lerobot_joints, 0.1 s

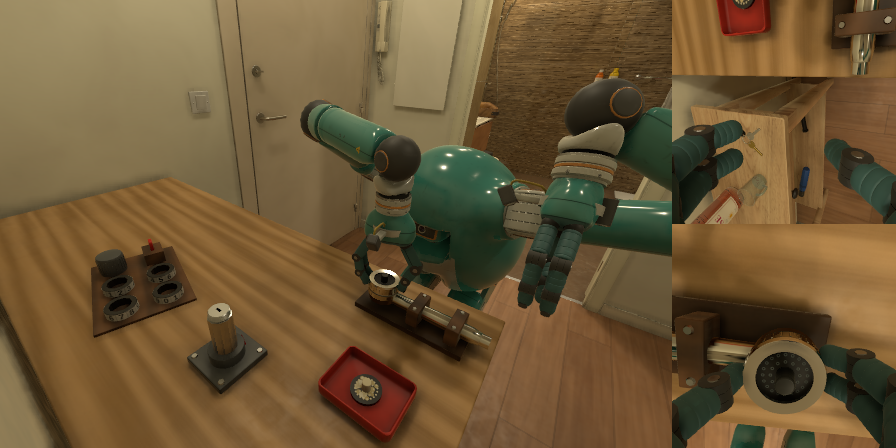R joints 155 30 -93 81 124 -84 149, 459 107 65, 0 1 -100, 34 -94 -1, 52, tips 0 -35 145, 12 33 146, -12 34 147. L joints 143 104 -66 121 -78 106 -126, 452 344 176, 42 12 -90, -90 -6 -43, 59, tips 0 38 146, 12 -38 146, -12 -38 147. Torso joints 281. Base. Camera 851 390 430, -60 -65 -46, -74 67 2
{"right_j1.pos": 155.4, "right_j2.pos": 29.6, "right_j3.pos": -93.2, "right_j4.pos": 80.5, "right_j5.pos": 123.6, "right_j6.pos": -83.9, "right_j7.pos": 149.1, "right_grip.pos": 41, "right_thumb_x.pos": 0.0, "right_thumb_y.pos": -35.2, "right_thumb_z.pos": 145.2, "right_index_x.pos": 11.5, "right_index_y.pos": 32.7, "right_index_z.pos": 146.5, "right_middle_x.pos": -11.5, "right_middle_y.pos": 34.5, "right_middle_z.pos": 146.5, "left_j1.pos": 143.4, "left_j2.pos": 104.3, "left_j3.pos": -65.5, "left_j4.pos": 120.8, "left_j5.pos": -78.0, "left_j6.pos": 105.5, "left_j7.pos": -126.4, "left_grip.pos": 47, "left_thumb_x.pos": 0.0, "left_thumb_y.pos": 38.5, "left_thumb_z.pos": 145.7, "left_index_x.pos": 11.5, "left_index_y.pos": -38.0, "left_index_z.pos": 146.4, "left_middle_x.pos": -11.5, "left_middle_y.pos": -37.8, "left_middle_z.pos": 146.5, "t1.pos": 281.3, "forward.pos": 0.0, "left.pos": 0.0, "turn_left.pos": 0.0}

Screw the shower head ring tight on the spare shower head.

{"right_j1.pos": 155.5, "right_j2.pos": 29.8, "right_j3.pos": -93.3, "right_j4.pos": 80.6, "right_j5.pos": 124.2, "right_j6.pos": -84.0, "right_j7.pos": 151.5, "right_grip.pos": 29, "right_thumb_x.pos": 0.0, "right_thumb_y.pos": -15.7, "right_thumb_z.pos": 140.2, "right_index_x.pos": 11.5, "right_index_y.pos": 18.4, "right_index_z.pos": 143.6, "right_middle_x.pos": -11.5, "right_middle_y.pos": 19.9, "right_middle_z.pos": 143.7, "left_j1.pos": 143.4, "left_j2.pos": 104.3, "left_j3.pos": -65.5, "left_j4.pos": 120.8, "left_j5.pos": -78.0, "left_j6.pos": 105.6, "left_j7.pos": -126.4, "left_grip.pos": 47, "left_thumb_x.pos": 0.0, "left_thumb_y.pos": 38.1, "left_thumb_z.pos": 145.7, "left_index_x.pos": 11.5, "left_index_y.pos": -38.3, "left_index_z.pos": 146.5, "left_middle_x.pos": -11.5, "left_middle_y.pos": -38.2, "left_middle_z.pos": 146.6, "t1.pos": 281.3, "forward.pos": -0.2, "left.pos": 0.0, "turn_left.pos": 0.0}
